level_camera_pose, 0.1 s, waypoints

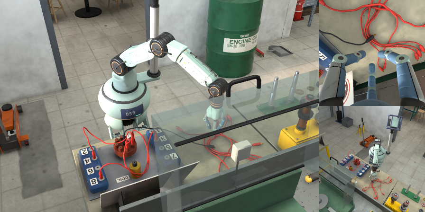R 250 1119 1271, -1 100 -1, 79 0 -62, 34, tips 0 -25 146, 21 13 146, -22 12 147. Base. Camera 1280, -2 60 80, 100 3 0
R563780568499600499579500438034t500500500i500500500m500500500 B500500500

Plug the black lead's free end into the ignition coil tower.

R564780569500600499595500470034m501500499
